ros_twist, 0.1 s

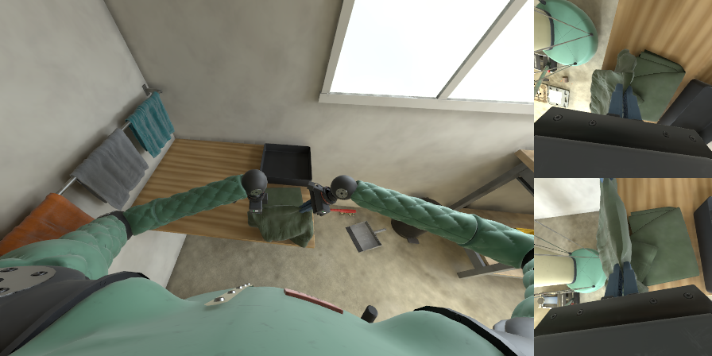R 516 -108 997, -3 58 -82, 99 11 4, 4. L 496 84 994, 3 0 -100, 99 11 3, 4. Base. Head 6 52. Camera 137 6 1686, 61 6 -79, 10 -100 0

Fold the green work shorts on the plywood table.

right_twist: {linear: {x: 0.000, y: 0.000, z: 0.000}, angular: {x: 0.00, y: 0.00, z: 0.00}}
right_gripper: {position: 0.000}
left_twist: {linear: {x: 0.000, y: 0.000, z: 0.000}, angular: {x: 0.00, y: 0.00, z: 0.00}}
left_gripper: {position: 0.006}
cmd_vel: {linear: {x: 0.000, y: 0.000}, angular: {z: 0.00}}
head: {pan: 0.00, tilt: 0.00}
